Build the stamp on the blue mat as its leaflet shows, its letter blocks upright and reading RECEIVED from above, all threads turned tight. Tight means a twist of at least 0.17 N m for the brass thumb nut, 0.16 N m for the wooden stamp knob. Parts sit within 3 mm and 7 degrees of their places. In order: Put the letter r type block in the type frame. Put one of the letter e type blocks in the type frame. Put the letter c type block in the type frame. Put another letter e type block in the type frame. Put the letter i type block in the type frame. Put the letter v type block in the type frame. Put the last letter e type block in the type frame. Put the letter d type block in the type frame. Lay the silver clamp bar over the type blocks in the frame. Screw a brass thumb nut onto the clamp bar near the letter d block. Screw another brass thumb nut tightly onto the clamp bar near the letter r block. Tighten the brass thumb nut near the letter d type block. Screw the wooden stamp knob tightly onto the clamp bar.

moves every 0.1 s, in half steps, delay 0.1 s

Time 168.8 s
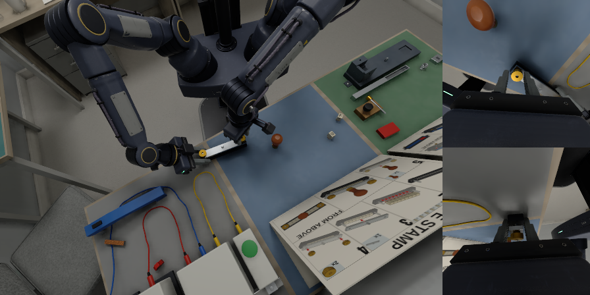C566 R467672318561576522467500594032e417570357 L499665330500600500445500417032e554569372

L502498502500390500500
L502498502500388500500
L500498502500390500500
L500498502500392500500
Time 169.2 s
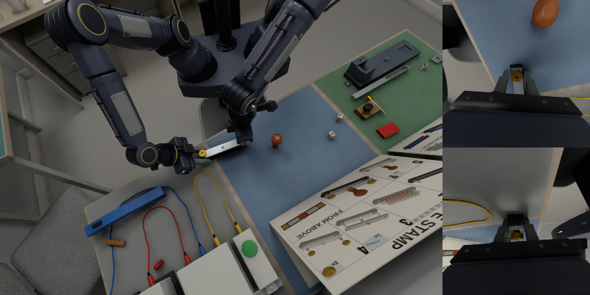C566 R467672318561576522467500594032e417570357 L499665330500600500524500403032e548565375

L500498502500392500500
L500500502500388500500
L500500502500392500500
L502498502500392500500
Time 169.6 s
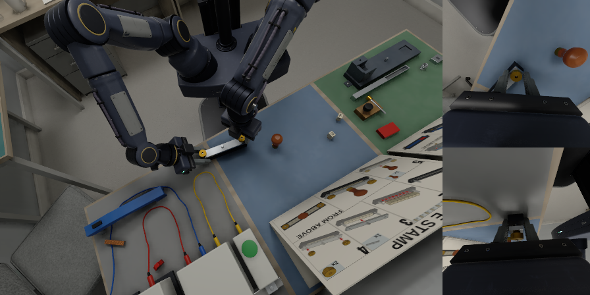C566 R467672318561576522467500594032e417570357 L498665330500600500588500452032e541562379

L502498502500390500500
L500498502500388500500
L500498502500390500500
L500498502500390500500
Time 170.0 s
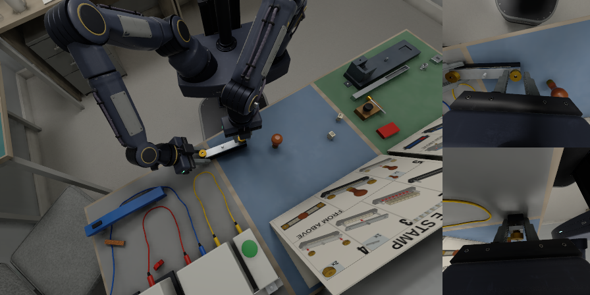C566 R467672318561576522467500594032e417570357 L498665330500600500595500531032e534559382

L502500502500390500500
L502500502500392500500
L500498502500390500500
L500498502500388500500
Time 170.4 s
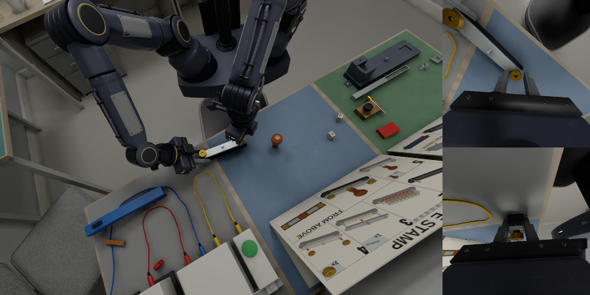C566 R467672318561576522467500594032e417570357 L499665330500600500542500591032e526558386

L500500502500390500500
L502500502500392498500
L502498502500390498500e463504513
L500498502500396500500
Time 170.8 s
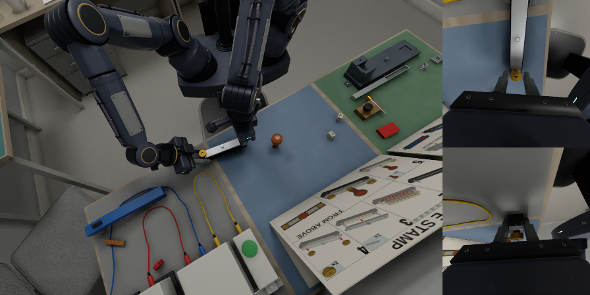C566 R467672318561576522467500594032e417570357 L498665329500600500461500592032e517559389

L500498502500416500500
L500500502500442500500e467508510
L502500502498470500500
hold
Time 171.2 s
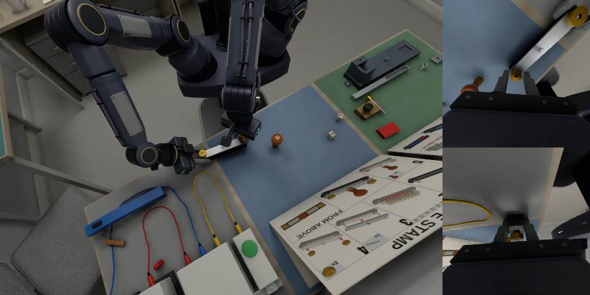C566 R467672318561576522467500594032e417570357 L498665329500600500414500551032e510560392

hold
L500498502500500500479
hold
hold
hold
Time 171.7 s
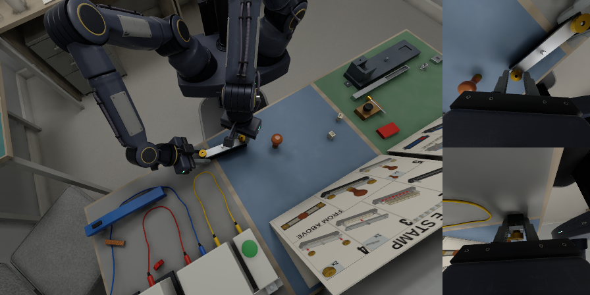C566 R467672318561576522467500594032e417570357 L498665329500600500412500547032e509560393

hold
hold
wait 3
L502498502500514500500
L502498502500536500500
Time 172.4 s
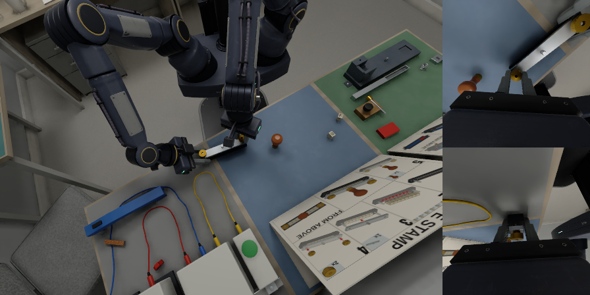C566 R467672318561576522467500594032e417570357 L498665329500600500412500548023e509560393

L502498502500564500500
L502498502500592500500
L502498502500608500500
L502498500500612500500
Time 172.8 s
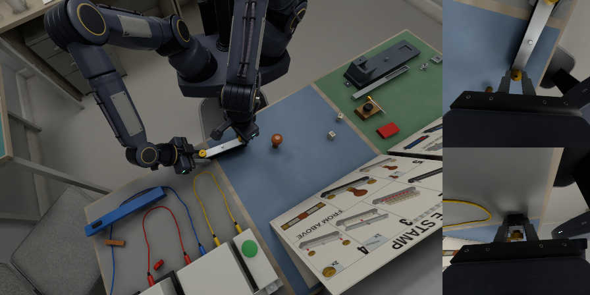C566 R467672318561576522466500594032e417570357 L498665329500600500450500587022e514559391

L502498500500614502500
L502498500500612502500
L502500500500612500500
L502500500500612500500
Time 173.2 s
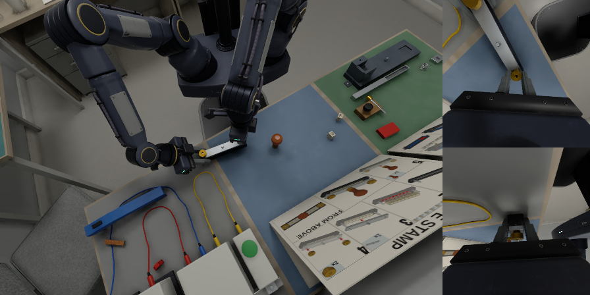C566 R467672318561576521467500594032e417570357 L498665329500600500533500594022e523558387

L502500500500612500500
L500500500500614500500
L500498500500592500500
L500498500500562500500
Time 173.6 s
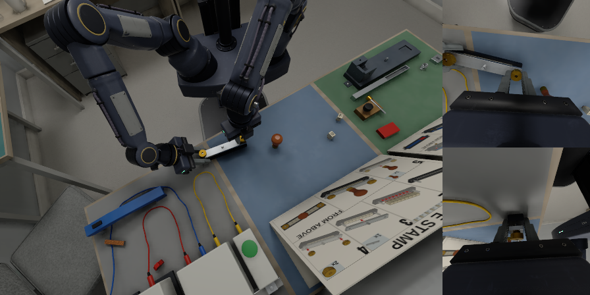C566 R467672318561576521467500594032e417570357 L498665329500600500592500539022e531559383

L500500500500542500500
L500498502500538500500
L500498502500538500500
L500500502500536500500
